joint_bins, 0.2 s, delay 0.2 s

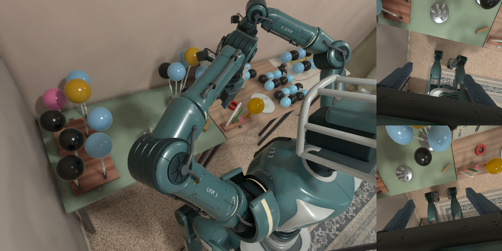R joints 134 11 -112 67 -46 98 -130, 478 -54 432, 0 0 -100, 0 -100 0, 110. L joints 154 42 -110 109 141 -100 63, 310 169 452, 0 0 -100, 0 -100 0, 110. Torso joints 266. Base. Camera 43 534 908, 41 -47 -78, -51 -83 23

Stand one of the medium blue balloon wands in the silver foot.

128 128 128 129 128 127 128 255 128 128 128 129 128 129 128 255 140 128 128 128
